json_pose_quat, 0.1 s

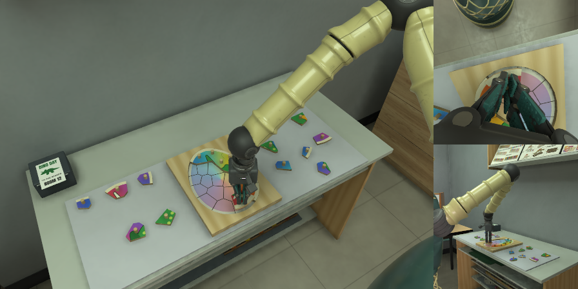R 609 -113 76, -1 0 -100, 72 69 -1, 5. Camera 215 369 944, 50 -48 -72, -71 -70 -2
{"arm": {"position": [0.609, -0.113, 0.076], "rotation": [0.002, -0.392, -0.920, 0.003], "gripper": 0.005}}

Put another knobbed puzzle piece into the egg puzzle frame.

{"arm": {"position": [0.609, -0.114, 0.069], "rotation": [0.002, -0.393, -0.920, 0.005], "gripper": 0.007}}
